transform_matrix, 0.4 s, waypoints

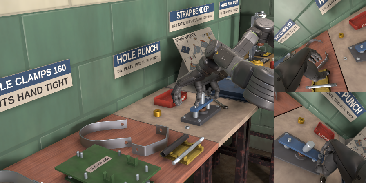R 520 -109 60, 0 1 -100, 95 -32 0, 12, tips 17 27 106, 17 66 108, 7 43 70, -10 41 61, -21 39 56. L 536 189 153, 0 0 -100, -100 0 0, 46, tips 15 -16 125, 21 -77 126, 4 -78 125, -13 -78 122, -27 -80 109. Base. Camera 247 1334 606, 37 -87 -33, -92 -38 -4
right matrix: 0.320 0.947 -0.001 0.520 0.947 -0.320 0.011 -0.109 0.010 -0.004 -1.000 0.060; gripper: 0.012; thumb: 0.017 0.027 0.106; index: 0.017 0.066 0.108; middle: 0.007 0.043 0.070; ring: -0.010 0.041 0.061; little: -0.021 0.039 0.056
left matrix: 0.002 -1.000 0.002 0.536 -1.000 -0.002 0.002 0.189 -0.002 -0.002 -1.000 0.153; gripper: 0.046; thumb: 0.015 -0.016 0.125; index: 0.021 -0.077 0.126; middle: 0.004 -0.078 0.125; ring: -0.013 -0.078 0.122; little: -0.027 -0.080 0.109
base: 0.000 0.000 0.000

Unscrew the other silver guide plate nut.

right matrix: 0.949 0.315 -0.004 0.518 0.315 -0.949 0.001 -0.109 -0.004 -0.002 -1.000 0.059; gripper: 0.011; thumb: 0.017 0.029 0.106; index: 0.018 0.064 0.108; middle: 0.006 0.043 0.073; ring: -0.010 0.041 0.064; little: -0.021 0.039 0.059
left matrix: 0.003 -1.000 0.002 0.536 -1.000 -0.003 0.002 0.189 -0.002 -0.002 -1.000 0.153; index: 0.021 -0.078 0.126; ring: -0.013 -0.079 0.122; little: -0.027 -0.081 0.109
